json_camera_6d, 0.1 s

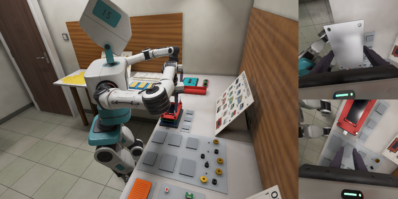R 132 62 946, 9 86 51, 100 -8 -5, 34. L 167 -86 1195, 0 96 28, 94 10 -34, 110. Base. Camera 1516, -9 -86 -50
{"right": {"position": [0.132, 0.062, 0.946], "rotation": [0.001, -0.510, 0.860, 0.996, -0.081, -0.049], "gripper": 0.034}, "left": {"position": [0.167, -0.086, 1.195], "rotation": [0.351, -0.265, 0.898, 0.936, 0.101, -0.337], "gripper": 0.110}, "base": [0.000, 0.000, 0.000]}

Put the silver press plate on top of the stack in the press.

{"right": {"position": [0.133, 0.087, 0.902], "rotation": [0.046, -0.503, 0.863, 0.995, -0.054, -0.084], "gripper": 0.034}, "left": {"position": [0.160, -0.059, 1.148], "rotation": [0.353, -0.260, 0.899, 0.935, 0.100, -0.339], "gripper": 0.095}, "base": [0.000, 0.000, 0.000]}
